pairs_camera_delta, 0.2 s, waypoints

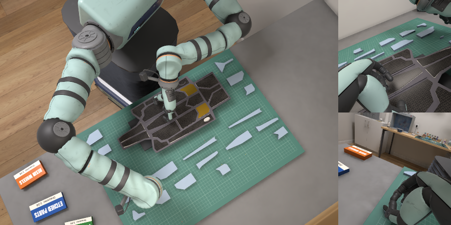R -201 230 947, -44 47 77, -55 -81 18, 0, tips 14 33 90, 16 42 91, 6 37 57. L -34 -3 995, -43 39 81, -52 -84 13, 26, tips 13 -12 91, 13 -66 92, 6 -37 62. Base. Camera 1016, 0 -27 -96

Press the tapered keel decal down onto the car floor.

R: position x=+0 y=+0 z=+0 grip=+1 thumb thumb_x=+0 thumb_y=+2 thumb_z=-1 index index_x=+0 index_y=-1 index_z=-1 middle middle_x=+0 middle_y=+0 middle_z=+0 | L: position x=+6 y=-4 z=-1 rotation rx=+0.0 ry=-0.1 rz=-0.2 grip=+1 thumb thumb_x=+0 thumb_y=+1 thumb_z=+0 index index_x=+0 index_y=+0 index_z=+0 middle middle_x=+0 middle_y=+0 middle_z=-1 | base forward=+0 left=+0 turn_left=+0.0
